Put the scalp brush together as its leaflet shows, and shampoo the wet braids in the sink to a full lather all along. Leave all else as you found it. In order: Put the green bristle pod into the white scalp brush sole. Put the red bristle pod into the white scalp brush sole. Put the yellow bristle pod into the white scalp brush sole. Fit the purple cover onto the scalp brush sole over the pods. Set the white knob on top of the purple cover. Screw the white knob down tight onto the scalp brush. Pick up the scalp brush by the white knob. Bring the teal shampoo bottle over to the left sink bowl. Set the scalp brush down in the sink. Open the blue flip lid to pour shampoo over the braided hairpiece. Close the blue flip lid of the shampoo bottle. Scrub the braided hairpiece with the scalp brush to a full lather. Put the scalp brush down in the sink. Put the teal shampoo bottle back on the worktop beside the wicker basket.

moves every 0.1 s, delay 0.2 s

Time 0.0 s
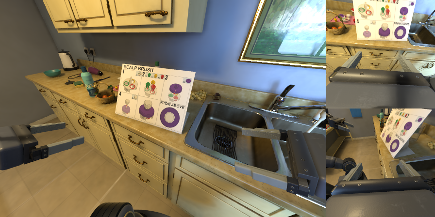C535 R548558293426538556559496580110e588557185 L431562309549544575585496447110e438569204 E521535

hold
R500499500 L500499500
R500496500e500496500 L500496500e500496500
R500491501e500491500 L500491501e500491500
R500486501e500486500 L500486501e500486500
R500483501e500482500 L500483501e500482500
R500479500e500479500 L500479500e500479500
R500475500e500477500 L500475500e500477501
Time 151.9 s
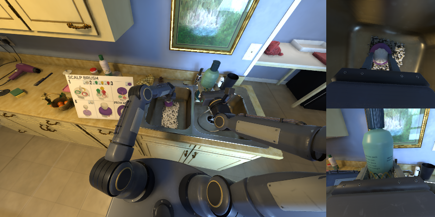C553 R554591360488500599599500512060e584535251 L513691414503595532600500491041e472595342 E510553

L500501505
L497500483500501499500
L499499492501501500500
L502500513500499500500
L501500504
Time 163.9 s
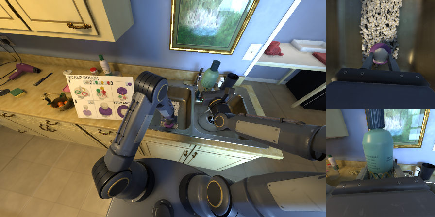C553 R554590360488500599599500512060e585535251 L512691360506595531598500481041e490563318 E510553

L496500486
L497500480
hold
L499500498
hold
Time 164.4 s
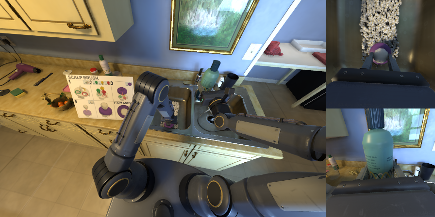C553 R554590360488500599599500512060e584535251 L512691359506595531598500481041e491562318 E510553

hold
hold
hold
hold
hold
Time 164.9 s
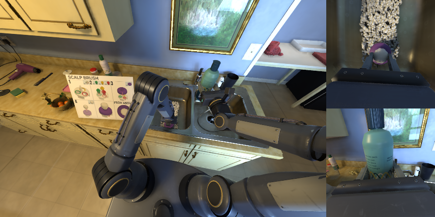C553 R554590360488500599599500512060e584535251 L512691359506595531598500481041e491562318 E510553

hold
hold
L498491500500499500500
L495484503500496500500
L486486512500489500500
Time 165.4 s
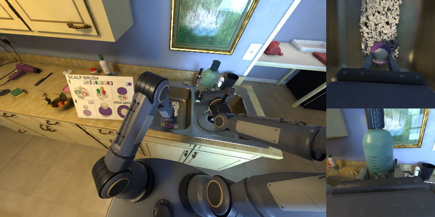C553 R554590360488500599599500512060e584535251 L512691359506595531598500481041e491562318 E510553

L477494520500481500500
L472499526500476499500
L472499526500476500500
L472499526500476500500
L473500525501477500500
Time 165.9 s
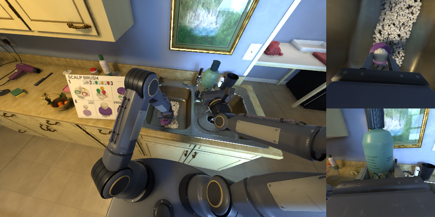C553 R554590360488500599599500512060e584535251 L503687368498595531600499509041e482561321 E510553

L475503521501481500500
L479506515500486500500
L485509508500492500500
L490510503
L496508500
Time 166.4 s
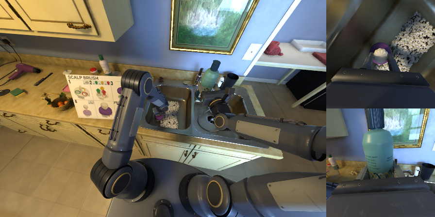C553 R554590360488500599599500512060e584535251 L491689379487595528591500542041e477565327 E510553

L498506500
hold
hold
hold
hold
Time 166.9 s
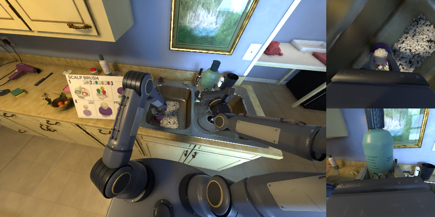C553 R554590360488500599599500512060e585535251 L489692380488595528590499543041e477568329 E510553

hold
L499499499500500500500
hold
hold
hold
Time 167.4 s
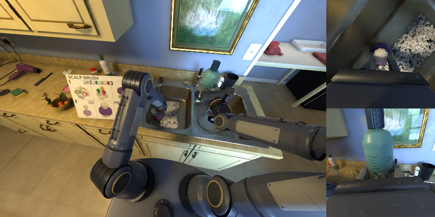C553 R554590360488500599599500512060e585535251 L489691380488595528590499543041e476567329 E510553

hold
hold
hold
hold
hold
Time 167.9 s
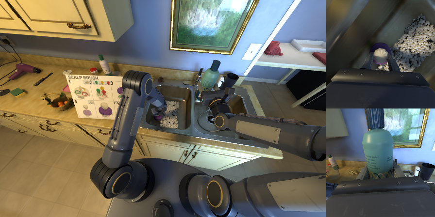C553 R554590360488500599599500512060e584535251 L489691380488595528590499543041e477567329 E510553

hold
L499499499500500500516
hold
hold
hold
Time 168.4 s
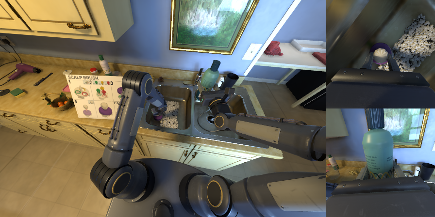C553 R554590360488500599599500512060e584535251 L489691379488595528590499543041e476567329 E510553

hold
hold
L500495499
L500486499500500501500
L501473498
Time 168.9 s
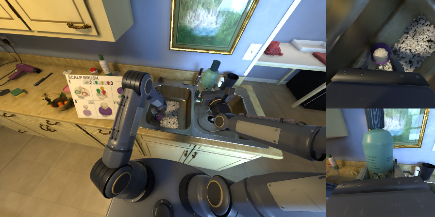C553 R554590360488500599599500512060e584535251 L489691379488595528590499543057e476567329 E510553

L502458498
L505449498
L508445498
L510445497
L510446497
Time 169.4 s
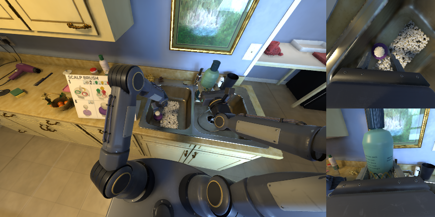C553 R554590360488500599599500512060e585535251 L491673379487595528591500543057e470558323 E510553

L508445497
L503447496500501500500
L496448494500503500500
L485451492501506500500
L475454490501509500500
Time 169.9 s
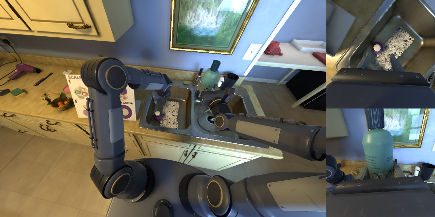C553 R554590360488500599599500512060e584535251 L494645378487595529591500541057e461546312 E510553

L469455488501510501500
L468457488501510501500
L468456488501511500500
L467455488500511500500
L468456487500510501500
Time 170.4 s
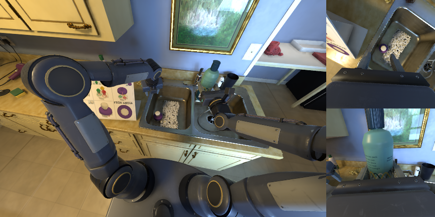C553 R554590360488500599599500512060e585535251 L481621373492594532597499526057e445537297 E510553

L470459488501509501500
L473463489501508500500
L479471492500507500500
L489485495
hold
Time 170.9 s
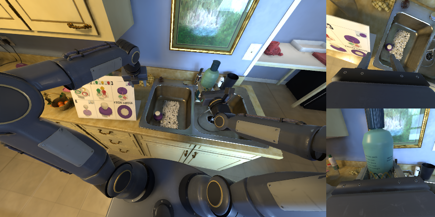C553 R554590360488500599599500512060e585535252 L466600367498594534600499509057e431534279 E510553

hold
hold
L500499499
B499504500
B499509499
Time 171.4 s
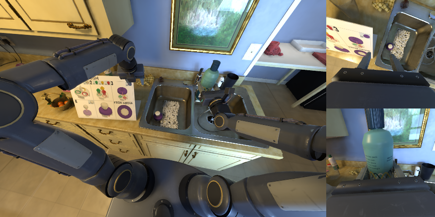C553 R554590360488500599599500512060e585535251 L464598367498594534600500507057e430534277 E510553

B498514498
B497518497
B496524497
B495529497
B494534496
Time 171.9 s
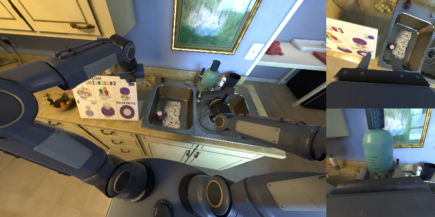C553 R554590360488500599599500512060e586535251 L464598367498594534600500507057e431534277 E510553

B494538495
B493543495
B493547495
B492551494
B491556493
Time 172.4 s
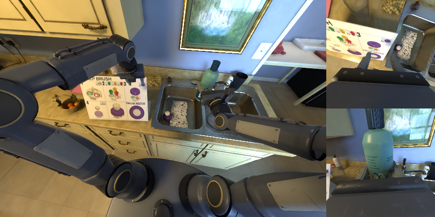C553 R554590360488500599599500512060e587535251 L464598367498594534600500507057e432534277 E510553

B490558493
B490563493
B490565492
B490567492
B489570492
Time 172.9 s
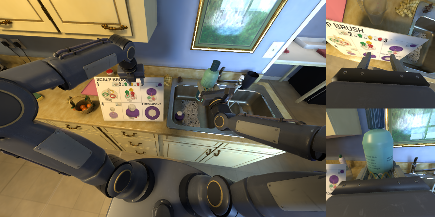C553 R554590360488500599599500512060e584535252 L464598367498594534600500507057e430534277 E510553

B488572492
B488574491
B488576491
B488577491
B488578491
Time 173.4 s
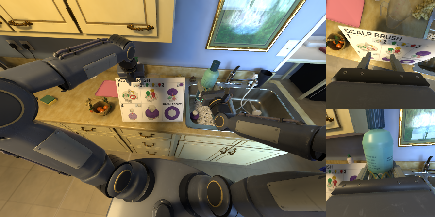C553 R554590360488500599599500512060e584535252 L464598367498594534600500507057e430534277 E510553

B488579490
B488579490
B488578491
B488577491
B488577491
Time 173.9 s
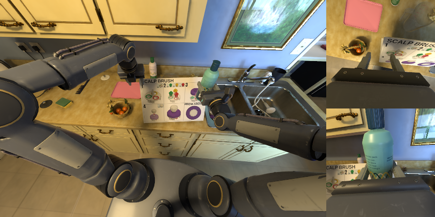C553 R554590360488500599599500512060e589535252 L464598367498594534600500507057e434534277 E510553

B488575491
B488574491
B489571491
B489568492
B489566492
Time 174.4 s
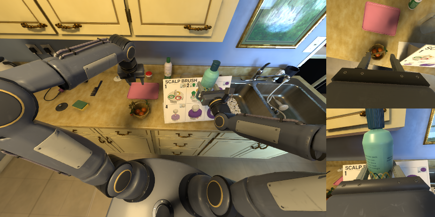C553 R554590360488500599599500512060e589535252 L464598367498594534600500507057e434534277 E510553

B490563493
B491560493
B491557493
B491554493
B492548495
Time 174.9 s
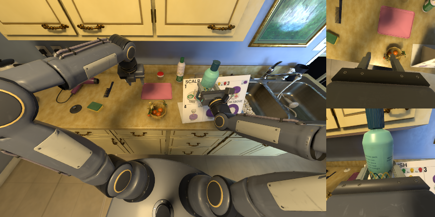C553 R554590361488500599599500512060e588535252 L464598367498594534600500507057e433534277 E510553

B493544495
B494540495
B494536496
B495531497
B496526497
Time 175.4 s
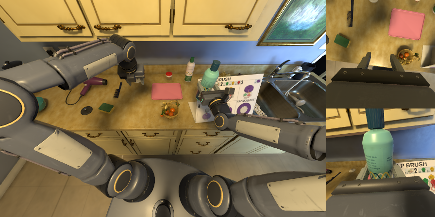C553 R554590360488500599599500512060e585535252 L464598367498594534600500507057e430534277 E510553

B497520497
B497515498
B498510499
hold
hold
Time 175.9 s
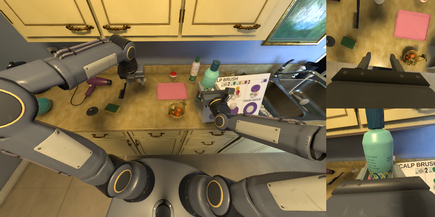C553 R554590360488500599599500512060e586535251 L464598367498594534600500507057e431534277 E510553

hold
hold
hold
R484501499500499500500
R468504499
